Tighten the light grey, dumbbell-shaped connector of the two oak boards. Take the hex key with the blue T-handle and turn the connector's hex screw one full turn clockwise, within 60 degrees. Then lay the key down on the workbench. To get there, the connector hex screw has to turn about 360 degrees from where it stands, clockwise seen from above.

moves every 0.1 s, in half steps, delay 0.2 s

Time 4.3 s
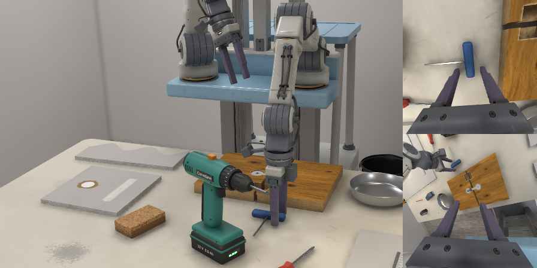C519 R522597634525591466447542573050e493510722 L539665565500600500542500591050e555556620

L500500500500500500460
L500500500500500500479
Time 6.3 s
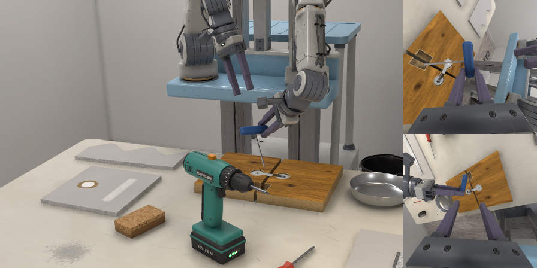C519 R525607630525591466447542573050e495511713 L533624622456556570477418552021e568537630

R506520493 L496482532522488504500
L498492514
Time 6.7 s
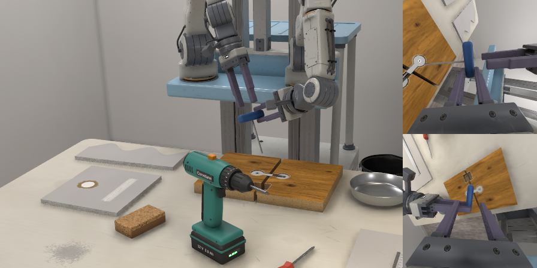C519 R526612628525591466447542573050e496512709 L532620630447542573475409534021e571537631

hold
hold
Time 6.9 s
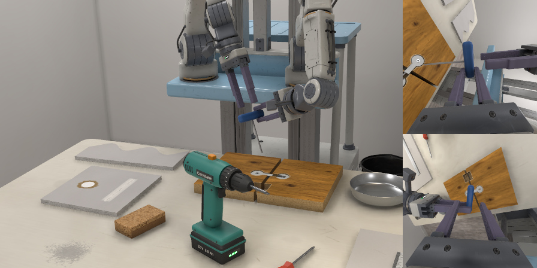C519 R526612629525591466447542573050e496512709 L532620630447542573475409534021e571537631

hold
R501506496
R504514493500500502500
R507532487
R511544482
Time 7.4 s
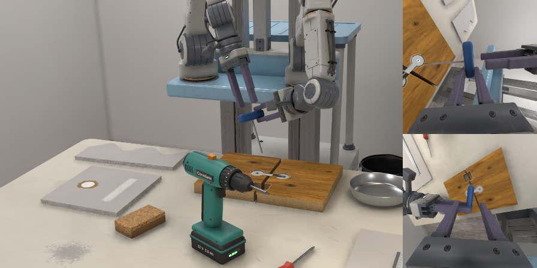C519 R526612628525591466447542573050e497512709 L532620630447542573475409534021e571537631

R514554479
R514554479500500502500
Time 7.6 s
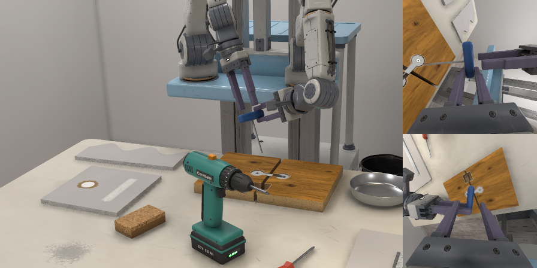C519 R527615627524591466447542573050e497513707 L532620630447542573475409534021e571537631

R511544482
R507530487
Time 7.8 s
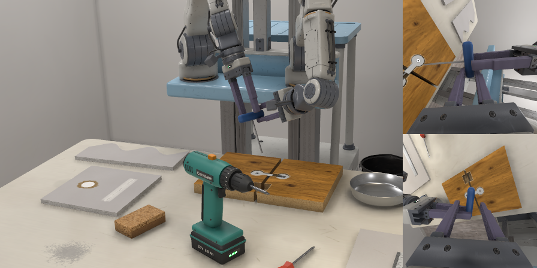C519 R528620626524591466447542573050e499515702 L532620630447542573475409534021e571537631

R503516495
R502506499
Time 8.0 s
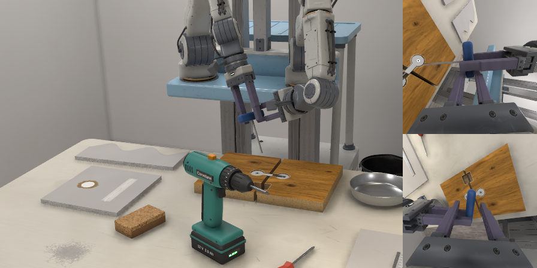C519 R529625623524591466446542573050e500517697 L532620630447542573475409534021e571537631

hold
R500500500500500500460
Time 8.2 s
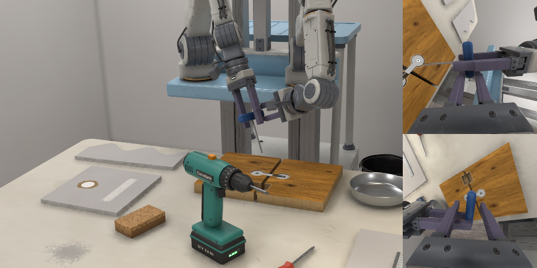C519 R529626623523591466446542573050e501517696 L532620630447542573475409534021e571537631

R500500500500500500460
R500500500500500500460
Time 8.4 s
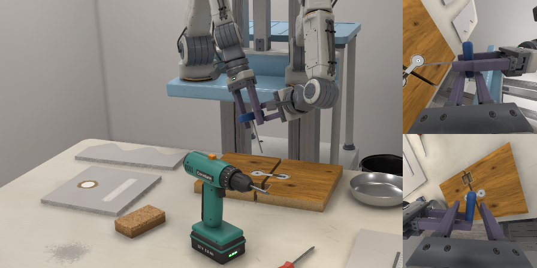C519 R529626623523591466446542573050e501517696 L532620630447542573475409534021e571537631

R500498500500500500482
hold
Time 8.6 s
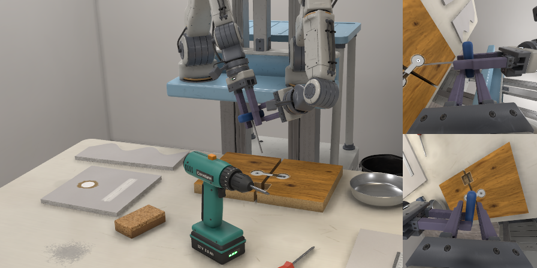C519 R529626623523591466446542573018e501517696 L532620630447542573475409534021e571537631

hold
hold
hold
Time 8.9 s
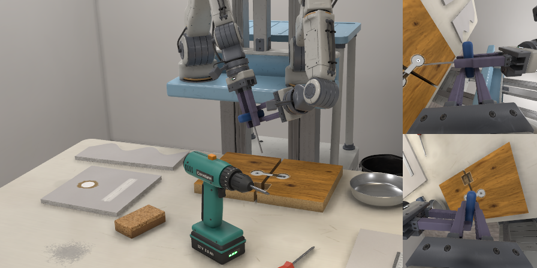C519 R529626623523591466446542573017e501517696 L532620630447542573475409534021e571537631

L500502500500500500529
hold
hold
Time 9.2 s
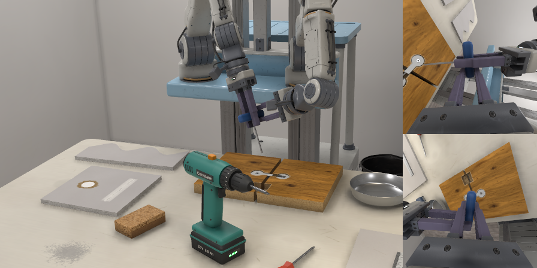C519 R529626623523591466446542573017e501517696 L532620630447542573475409534022e571537631

hold
L503496495
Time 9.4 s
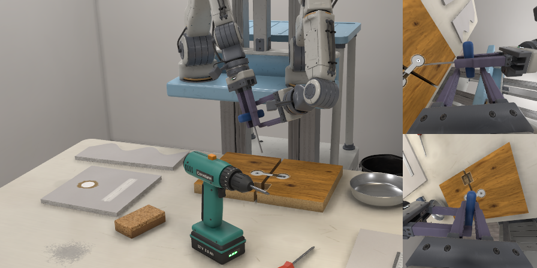C519 R529626623523591466446542573017e501517696 L532620630447542573475409534050e571537630

L512490486
L523482469498500500500
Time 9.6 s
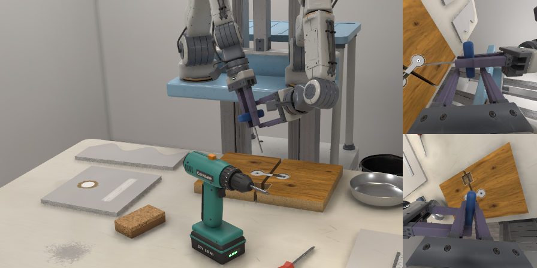C519 R529626623523591466446542573017e501517696 L532620630447542573475409534050e571537630

R502502500500498500500 L536474449
R503508503505488503500 L541480438495500497500
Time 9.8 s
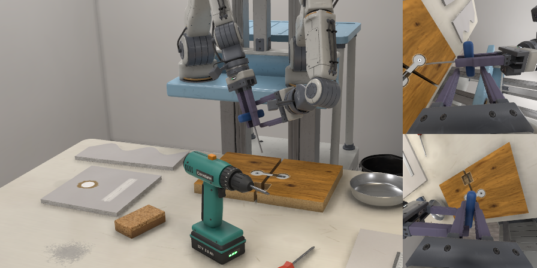C519 R529626623523591466446542573017e501517696 L534619628447542573475409534050e572537630

R507516504512474509500 L538496440491500494500
R511524505522456520500 L531516444488500491500
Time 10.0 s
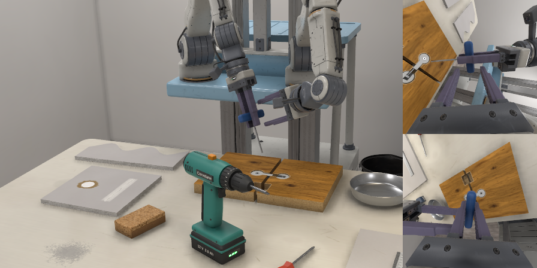C519 R530626623524591466445542573017e501517696 L537617624447543573475410535050e573537630

R513534505531442533500 L529532445483500487500
R509538504533440540500 L527542443479500484500
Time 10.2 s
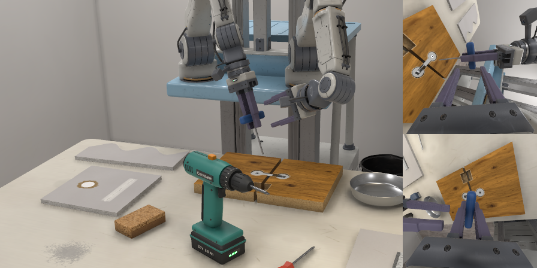C519 R530628623523593472438536569017e501518694 L540617619448546572473411538050e574539629

R505534503529446540500 L528548439476500481500
R501524502521462532500 L528548441477500484500
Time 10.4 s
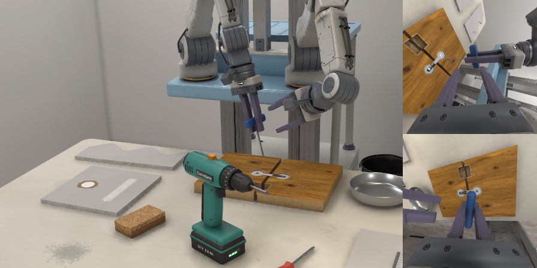C519 R532632624515598489419519556017e505523686 L544621612451554568468416544050e576541627

R501512502511478521500 L525544444477500484500
R500506502505490512500 L522536454481500487500
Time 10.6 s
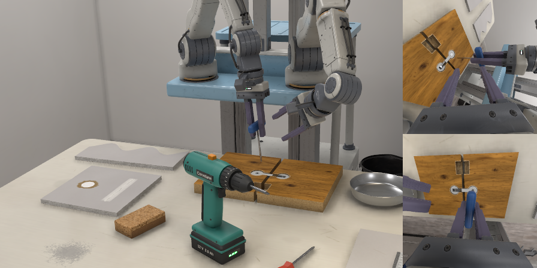C519 R532634624504600497411505544017e509527682 L546625607454561564464421550050e576543625

L515526467486500490500
L510518478491500494500
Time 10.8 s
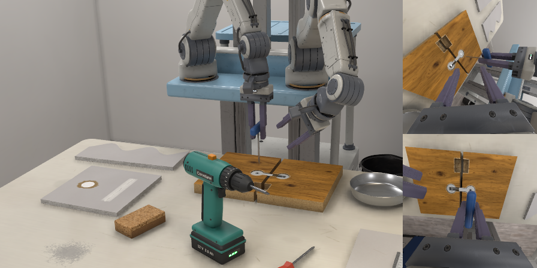C519 R532635624501600499409501541017e510528681 L548628603456566561461425553050e576544625

hold
hold
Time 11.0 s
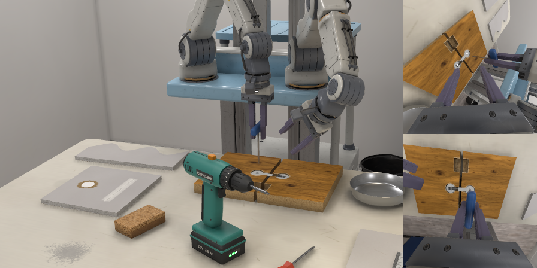C519 R532635624499600500409499540017e511529680 L549630600458570558459428556050e576544624

L500500500
hold
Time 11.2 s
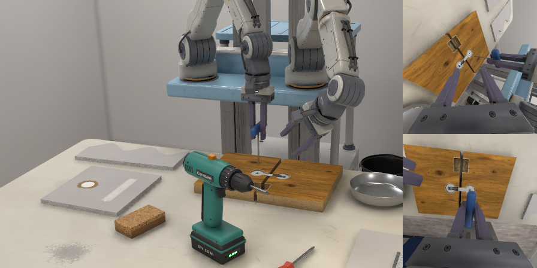C519 R532635625499600500409499540017e511529680 L549631600459571557458429557050e576545624

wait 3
R499504498
R498508493
R495516488 L500500500
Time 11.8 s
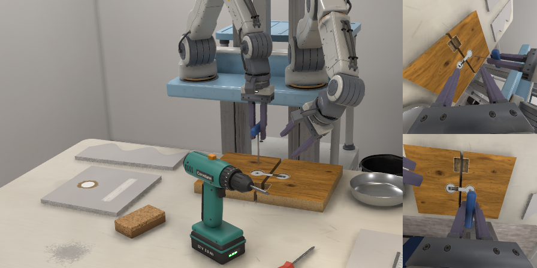C519 R532635624499600500409500540017e511529680 L549631600459571557458429557050e576545624

R494522484
R493522486
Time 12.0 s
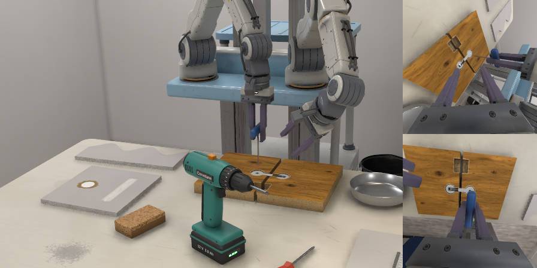C519 R532636624499600500409500541017e511529680 L549631600459571557458429557050e576545624

R495518488
R498514493
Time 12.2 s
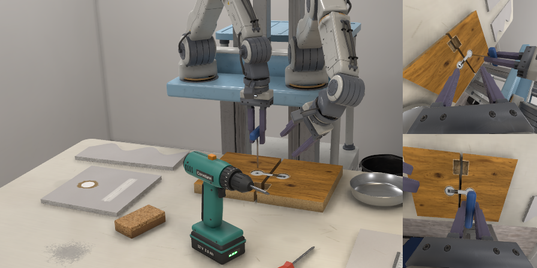C519 R531639622499600500409499540017e511531677 L549631599459571557458429557050e576545624

R499512498
R500510500
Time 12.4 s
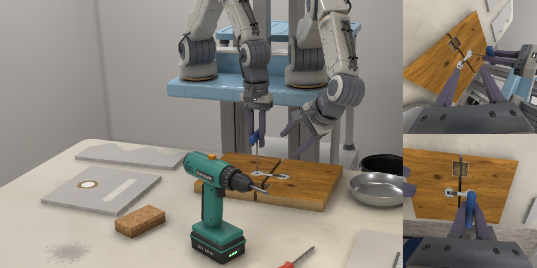C519 R531640621499600500409500540017e511532676 L549631599459571557458429557050e576545624

R500510502
hold
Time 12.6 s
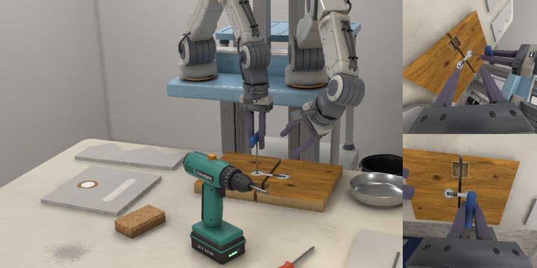C519 R531641621499600500409500540017e511532676 L549631599459571557458429557050e576545624

R500504500
hold
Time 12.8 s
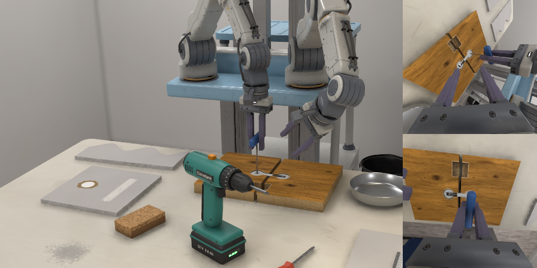C519 R531642621499600500409500540017e511533676 L549631599459571557458429557050e576545624

hold
hold
R500500500500516498500
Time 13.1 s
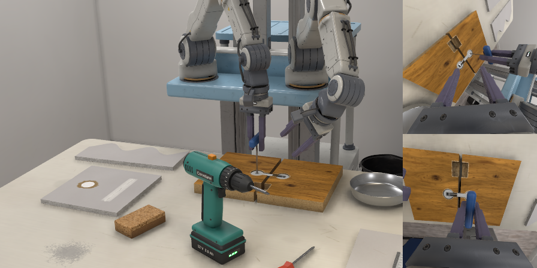C519 R531642621499600500409500540017e511533675 L549631599459571557458429557050e576545624

R500502500500534498500
R500502502500566500500
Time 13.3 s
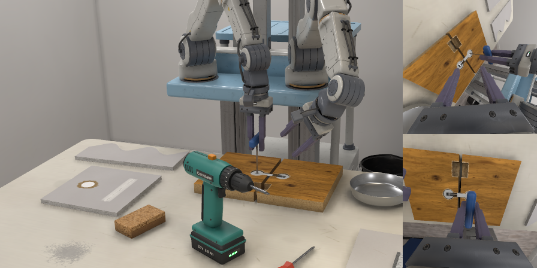C519 R531642621500600500409500543017e511533675 L549631599459571557458429557050e576545624

R500500502500592500500
R500500502500614500500
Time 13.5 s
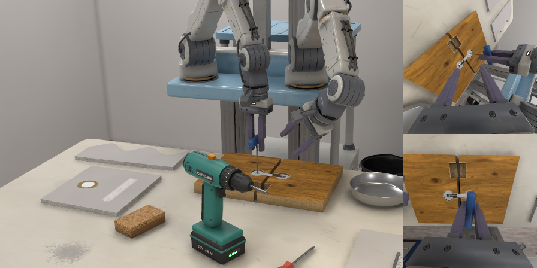C519 R531642621500600500414500552017e511533675 L549631600459571557458429557050e576545624

R500500500500622500500
R500500500500628500500
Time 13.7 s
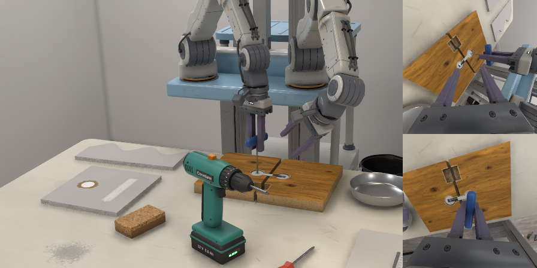C519 R531642621500600500434500575017e511533675 L549631600459571557458429557050e576545624

R500500500500628500500
R500500500500630500500
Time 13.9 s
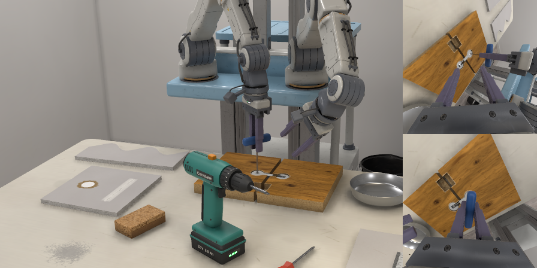C519 R531642622500600500476500597017e511533675 L549631600459571557458429557050e576545624

R500500500500628500500
R500500500500628500500
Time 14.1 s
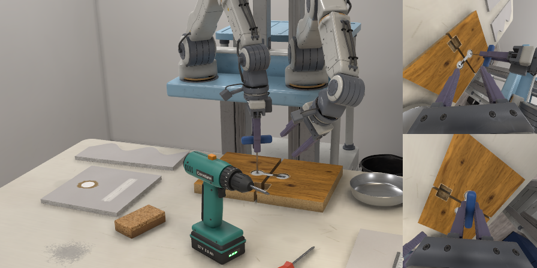C519 R531642622500600500505500600017e511533675 L549631600459571557458429557050e576545624

R500500500500628500500
R500500500500630500500
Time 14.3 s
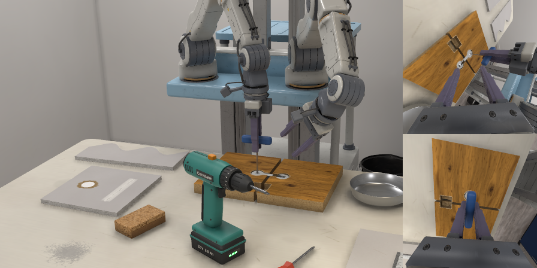C519 R531642622500600501552499586017e511533675 L549631600459571557458429557050e576545624

R500500500500630502500
R500500500500630502500
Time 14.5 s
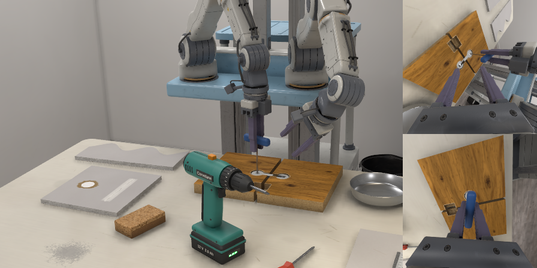C519 R531642622500600501581499559017e511533675 L549631600459571557458429557050e576545624

R500500500500628500500
R500500500500628500500
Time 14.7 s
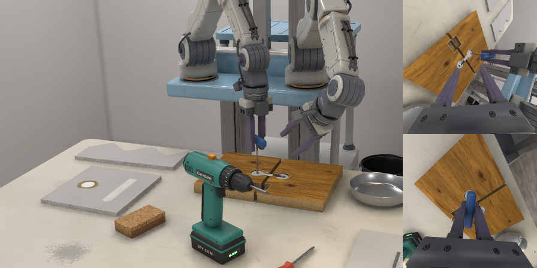C519 R531642622500600500597500523017e511533675 L549631599459571557458429557050e576545624

R500500500500630500500
R500500500500630500500
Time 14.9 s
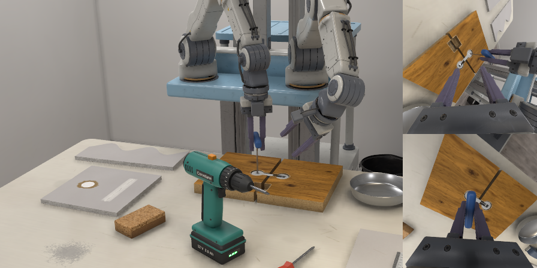C519 R531642622501600500600499494017e511533675 L549631599459571557458429557050e576545624

R500500500500630500500
R500500500500628500500
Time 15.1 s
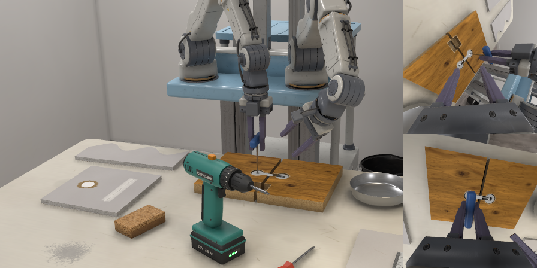C519 R531642622501600500585500447017e511533675 L549631599459571557458429557050e576545624

R500500498500628500500
R500500498500628502500
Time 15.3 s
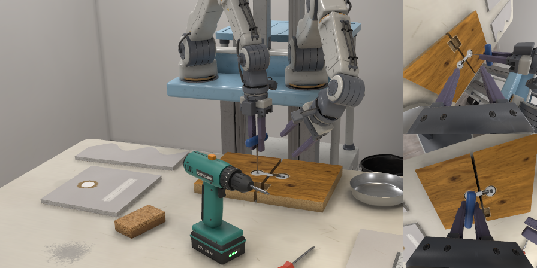C519 R531642622501600500558499418017e511533675 L549631599459571557458429557050e576545624

R499500498500630502500
R498500500500630500500
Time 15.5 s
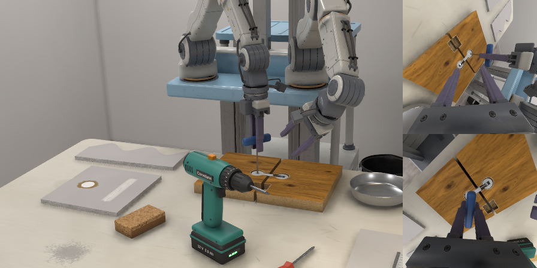C519 R531642621501600500531500405017e511533675 L549631600459571557458429557050e576545624

R498500500500630500500
R498500500500626500500
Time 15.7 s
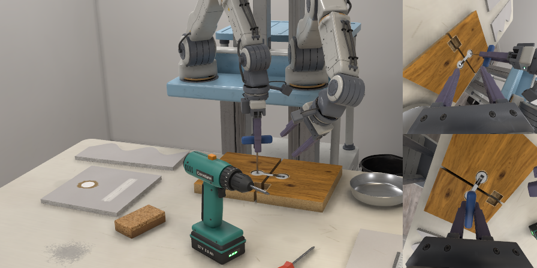C519 R531642621500600500492500400017e511533675 L549631600459571557458429557050e576545624

R498500500500618500500
R498500500500594500500
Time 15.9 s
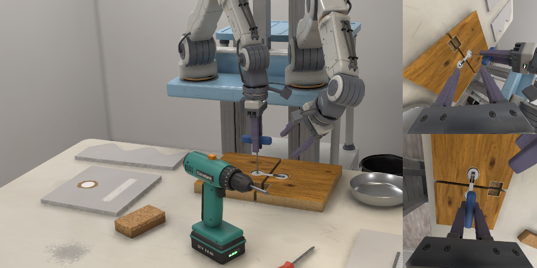C519 R531642621501600500454500411017e511533675 L549631599459571557458429557050e576545624

R500500500500564500500
R500494500500530502500
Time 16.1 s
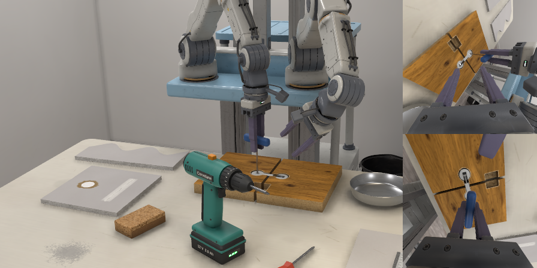C519 R531642621501600500422501437017e511533675 L549631600459571557458429557050e576545624

R500490500500504502500
R500486500500486502500
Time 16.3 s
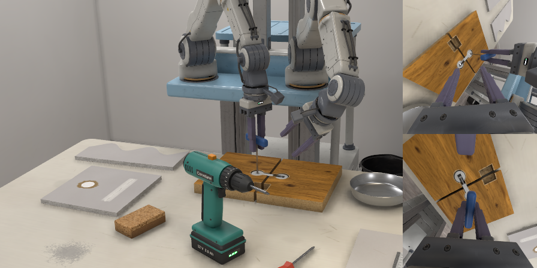C519 R531642621501600500415500448017e511533675 L549631599459571557458429557050e576545624

R500486500500474500500
R500492500500442500500
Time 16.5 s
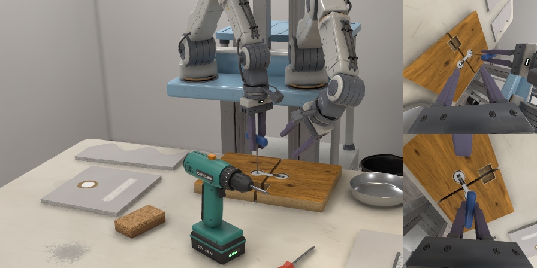C519 R531641621500600499416500445017e511532676 L549631600459571557458429557050e576545624

R500496502500408500500
R500500502500382500500
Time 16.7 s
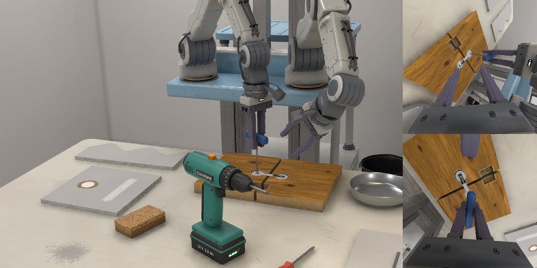C519 R531640621500600499425500434017e511532676 L549631600459571557458429557050e576545624

R501500502500374500500
R502500500500390500500
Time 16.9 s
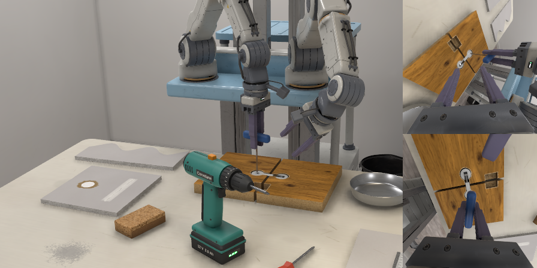C519 R531640621500600499443500418017e511532676 L549631599459571557458429557050e576545624

R500500500500418500500
R500506500500452500500
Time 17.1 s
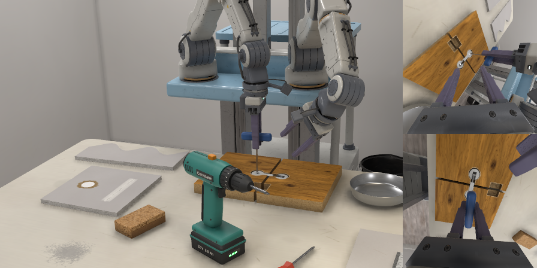C519 R531640621500600500479500402017e511532677 L549631599459571557458429557050e576545624

R500510500
R500514500
